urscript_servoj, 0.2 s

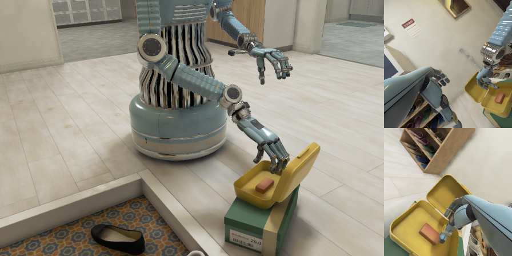R joints 54 26 -56 68 -14 -37 65, 641 -33 202, -3 -10 -99, 95 30 -6, 55, tips 16 53 128, 25 124 127, 6 125 127, -11 126 122, -28 128 106. L joints -17 17 -8 126 14 -2 -5, 439 165 401, 41 -9 -91, -89 19 -42, 108, tips 16 -23 126, 25 -155 127, 7 -155 127, -11 -156 122, -28 -156 103. Torso joints 24. Camera 1281 -690 760, -78 46 -43, 53 85 -3
servoj([0.9431, 0.4579, -0.9774, 1.1933, -0.2460, -0.6473, 1.1348]) # right
rq_move(125) # right
set_thumb([0.016, 0.053, 0.128]) # right
set_index([0.025, 0.124, 0.127]) # right
set_middle([0.006, 0.125, 0.127]) # right
set_ring([-0.011, 0.126, 0.122]) # right
set_little([-0.028, 0.128, 0.106]) # right
servoj([-0.3044, 0.2994, -0.1373, 2.1990, 0.2395, -0.0302, -0.0899]) # left
rq_move(0) # left
set_thumb([0.016, -0.023, 0.126]) # left
set_index([0.025, -0.155, 0.127]) # left
set_middle([0.007, -0.155, 0.127]) # left
set_ring([-0.011, -0.156, 0.122]) # left
set_little([-0.028, -0.156, 0.103]) # left
set_torso([0.024])

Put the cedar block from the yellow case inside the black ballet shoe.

servoj([0.9534, 0.3200, -0.9389, 0.9078, -0.4065, -0.5102, 1.2472]) # right
set_index([0.025, 0.125, 0.127]) # right
set_little([-0.028, 0.129, 0.106]) # right
servoj([-0.3040, 0.2999, -0.1375, 2.1971, 0.2399, -0.0284, -0.0895]) # left
